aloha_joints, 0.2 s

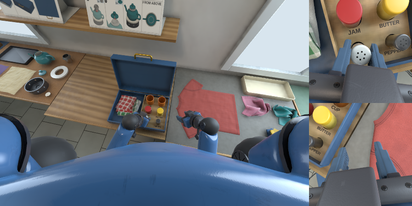R joints 7 -32 147 20 -85 -32, 336 -172 131, 51 28 -81, 47 -88 0, 50. L joints -31 -23 136 0 -85 -1, 338 57 85, 40 -25 -88, -53 -85 0, 35. Torso joints 677. Base. Head 0 63. Camera 93 0 783, 45 0 -89, 0 -100 0
[-0.547, -0.403, 2.376, 0.007, -1.487, -0.012, 0.37, 0.127, -0.558, 2.561, 0.349, -1.483, -0.556, 0.53, 0.677, 0.000, 0.000, 0.000, 0.002, 1.099]

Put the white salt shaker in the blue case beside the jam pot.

[-0.554, -0.410, 2.366, -0.001, -1.471, 0.002, 0.32, 0.127, -0.558, 2.562, 0.349, -1.483, -0.556, 0.53, 0.677, 0.000, 0.000, 0.000, 0.002, 1.098]
